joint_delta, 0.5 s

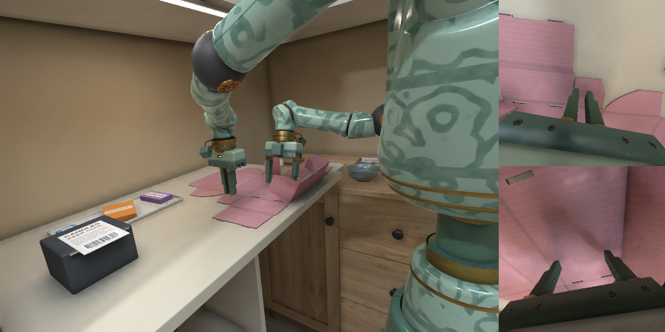R joints 25 -10 -8 78 148 124 56, 459 -67 888, -2 30 -95, -100 -7 0, 80. L joints 71 8 -96 52 102 -83 -21, 532 85 896, 0 0 -100, 100 -2 0, 13. Torso joints 447. Base. Camera 2 574 1145, 65 -72 -25, -75 -65 -10

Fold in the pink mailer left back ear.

R499501504457535437524500 L484538504495493519442500 B500500500
